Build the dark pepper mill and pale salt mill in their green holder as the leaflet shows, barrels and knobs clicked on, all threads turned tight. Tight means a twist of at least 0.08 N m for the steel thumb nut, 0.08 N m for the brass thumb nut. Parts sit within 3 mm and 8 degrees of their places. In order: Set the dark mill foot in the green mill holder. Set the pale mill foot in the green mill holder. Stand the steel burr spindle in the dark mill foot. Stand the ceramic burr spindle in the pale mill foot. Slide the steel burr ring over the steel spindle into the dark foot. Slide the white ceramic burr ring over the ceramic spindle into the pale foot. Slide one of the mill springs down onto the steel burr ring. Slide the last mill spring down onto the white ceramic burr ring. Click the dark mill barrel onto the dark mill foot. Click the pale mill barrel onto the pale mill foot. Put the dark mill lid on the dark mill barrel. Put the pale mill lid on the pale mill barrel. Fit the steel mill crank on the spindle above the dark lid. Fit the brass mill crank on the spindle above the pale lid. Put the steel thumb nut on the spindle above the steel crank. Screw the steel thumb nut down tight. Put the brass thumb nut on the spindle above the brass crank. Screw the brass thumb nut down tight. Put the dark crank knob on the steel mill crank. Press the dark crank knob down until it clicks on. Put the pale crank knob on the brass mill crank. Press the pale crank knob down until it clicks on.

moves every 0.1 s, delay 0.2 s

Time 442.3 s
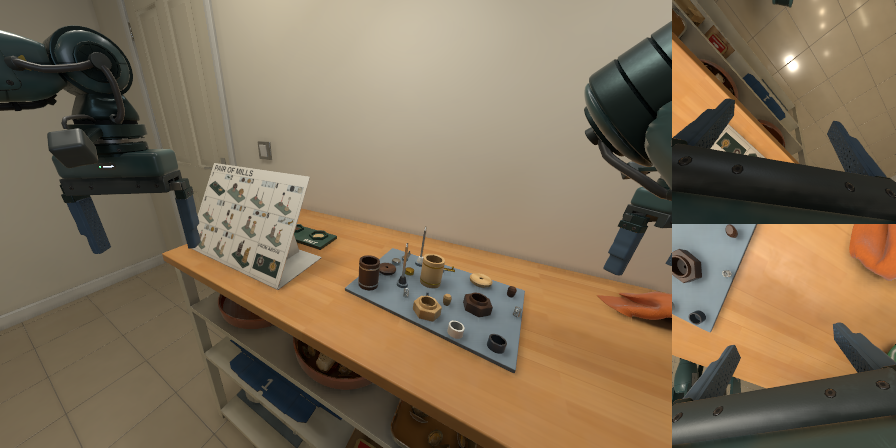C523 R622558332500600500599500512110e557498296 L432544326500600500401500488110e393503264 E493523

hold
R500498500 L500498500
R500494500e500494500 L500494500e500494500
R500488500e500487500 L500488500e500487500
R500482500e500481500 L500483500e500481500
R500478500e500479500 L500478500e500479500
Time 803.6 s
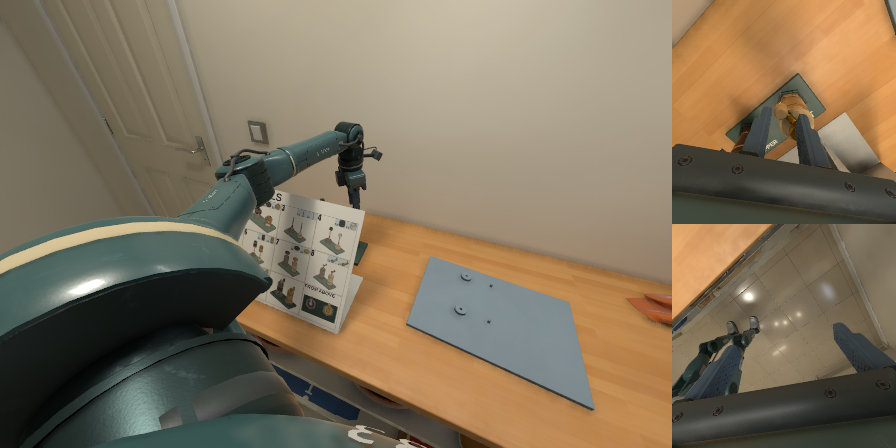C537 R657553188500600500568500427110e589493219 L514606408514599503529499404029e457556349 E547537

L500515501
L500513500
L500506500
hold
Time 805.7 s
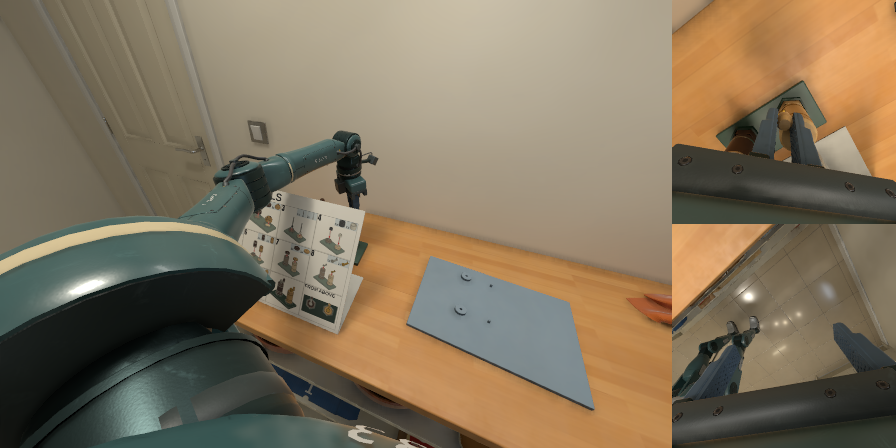C537 R657553188500600500568500427110e589493219 L514610409516599505535499406016e456558349 E547537

L499501500500499501513
hold
hold
hold
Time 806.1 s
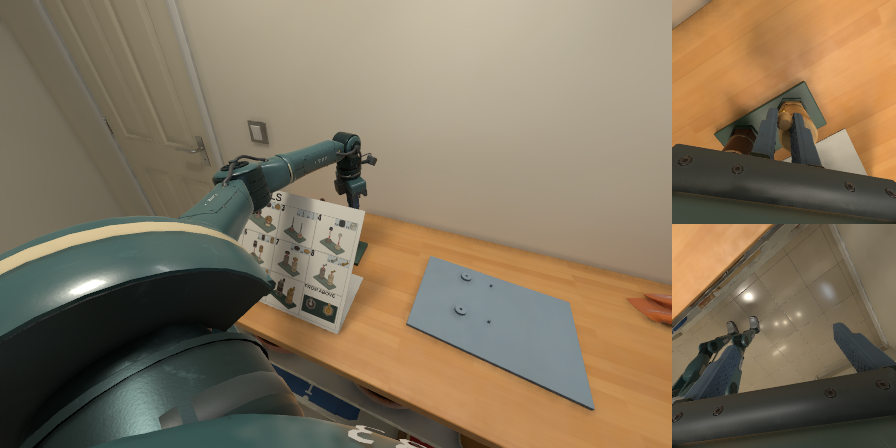C537 R657553188500600500568500427110e589493219 L514611409515599506539500408021e456558349 E547537

L501499500
L501491500
L500481500
L500467500
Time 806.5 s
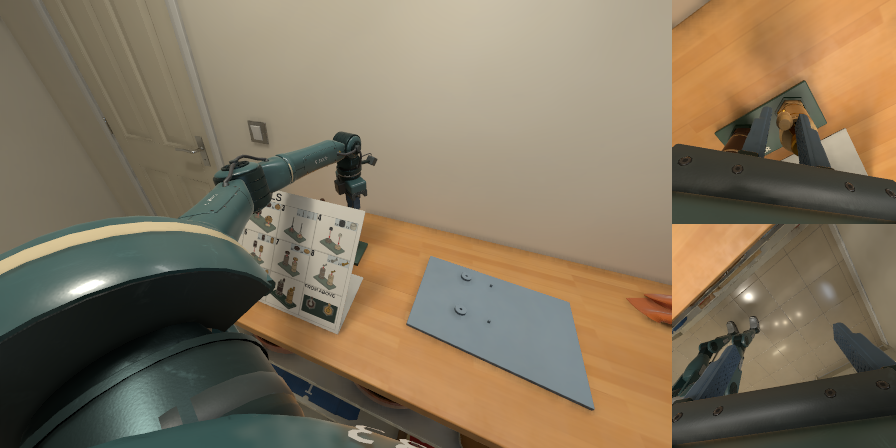C537 R657553188500600500568500427110e589493219 L514611409515599506539500408029e456558349 E547537

L500456500
L500448500
L500444500
L501443501
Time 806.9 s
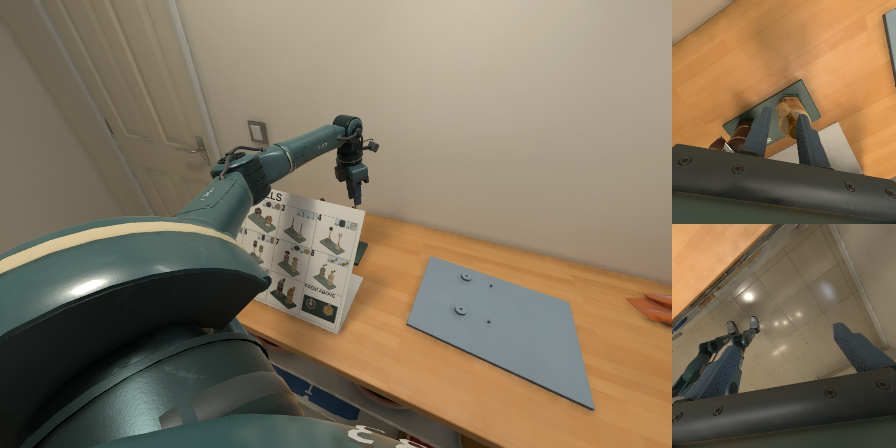C537 R657553188500600500568500427110e589493219 L514598409515599506539500408029e456554349 E547537

L500444499500499500500
L498447492
L495451483500500500531
L489461470
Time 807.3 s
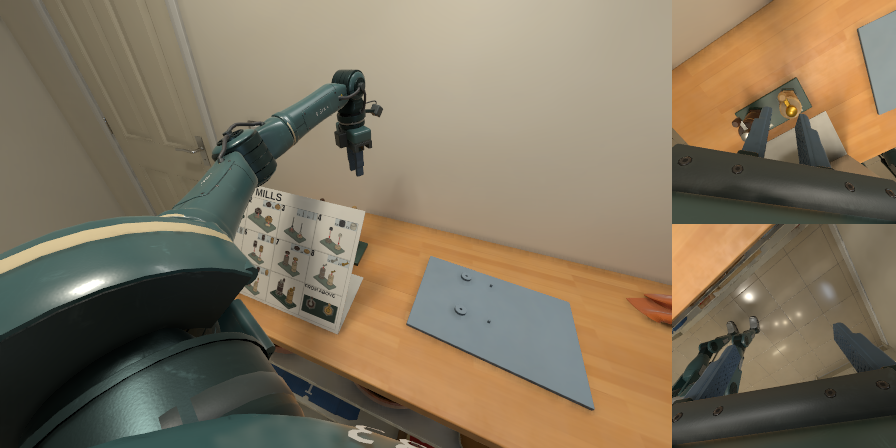C537 R657553188500600500568500427110e588493219 L513572408515599506539500408029e460542350 E547537

L485474461e465494496
L486499464e463502495
L491524473e467510494
L496543486
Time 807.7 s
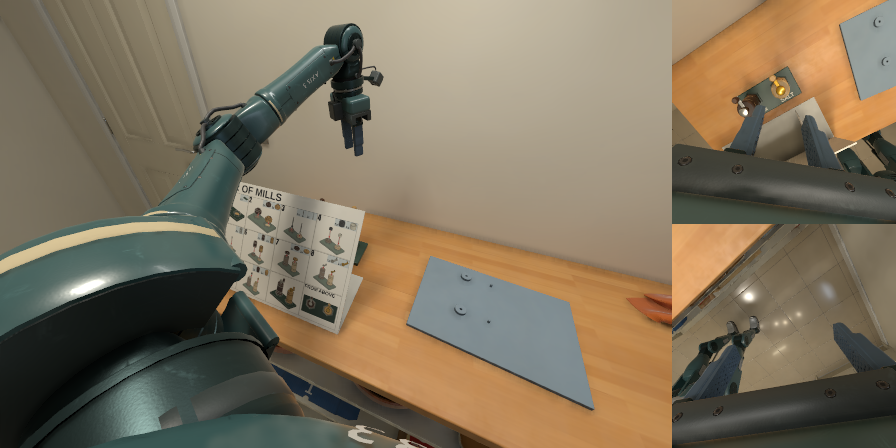C537 R657553188500600500568500427110e589493220 L508557395515599507539501408053e448540349 E547537

L498548495
L500539499
L500526499499500499500
L500513500
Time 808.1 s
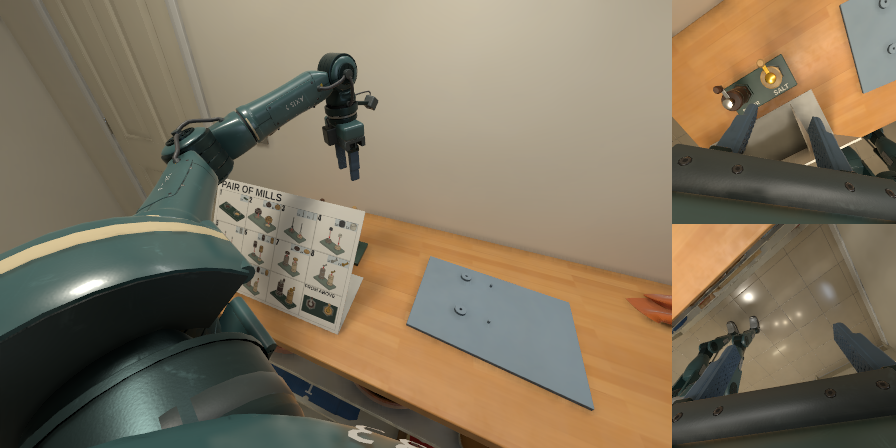C537 R657553188500600500568500427110e589493219 L507574390514599506539500408060e439545347 E547537

hold
hold
hold
hold
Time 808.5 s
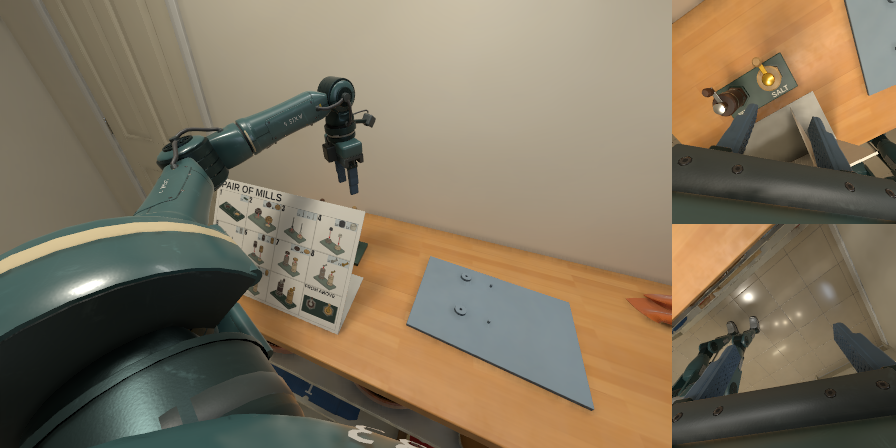C537 R657553188500600500568500427110e589493219 L507579390515599506539499408060e439546346 E547537

hold
hold
hold
hold
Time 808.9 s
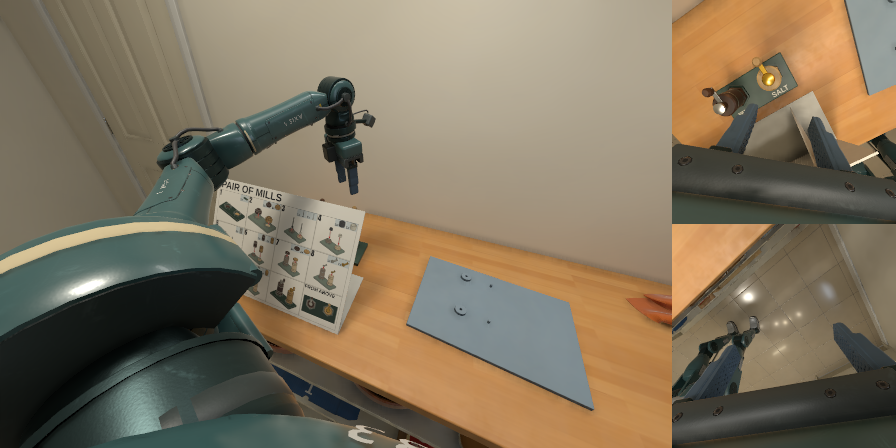C537 R657553188500600500568500427110e589493219 L507579390515599506539499408060e439546346 E547537

hold
hold
hold
hold
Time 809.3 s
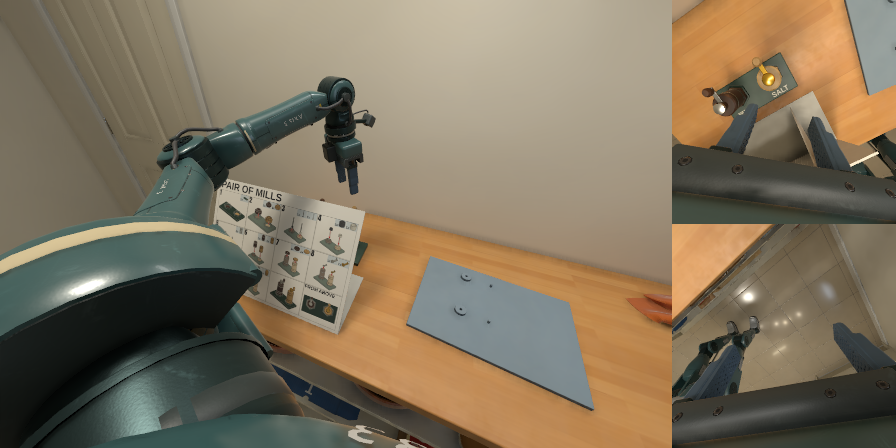C537 R657553188500600500568500427110e589493220 L507579390515599506539499408060e439546346 E547537

done
